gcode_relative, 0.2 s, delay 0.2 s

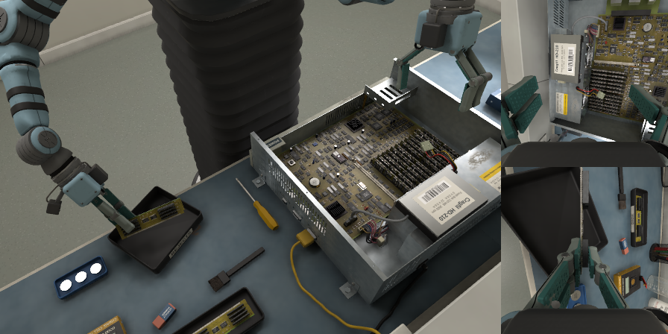R 324 -462 72, 55 28 -79, 83 -9 54, 9. L 558 120 286, 30 -18 -94, -95 -9 -28, 120. Camera 826 -410 767, -54 29 -79, 54 84 -6

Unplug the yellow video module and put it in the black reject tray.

T1 G91 G1 X0.1 Y0.2 Z-0.3 A0.0 B0.0 C0.0 S0.0
T2 G91 G1 X0.0 Y0.1 Z0.0
